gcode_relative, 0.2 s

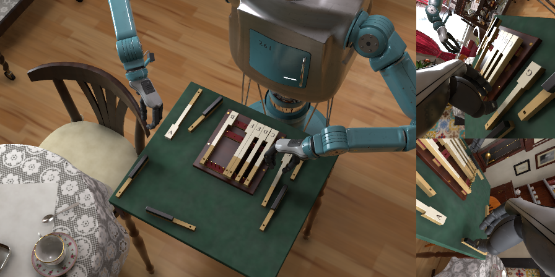R 480 -262 924, 41 -2 -91, 31 94 12, 22, tips 15 28 125, 21 65 126, 4 65 125. L 404 143 866, 36 -10 -93, -1 99 -12, 22, tips 15 -28 124, 21 -65 125, 4 -65 125. Base. Camera 1136 395 2406, -40 -27 -87, -50 87 -4

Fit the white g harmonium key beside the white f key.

T1 G91 G1 X0.0 Y0.0 Z0.0 A0.0 B0.0 C0.0 S21.6
T2 G91 G1 X-0.1 Y3.1 Z-1.9 A-0.4 B-0.7 C-0.2 S22.3
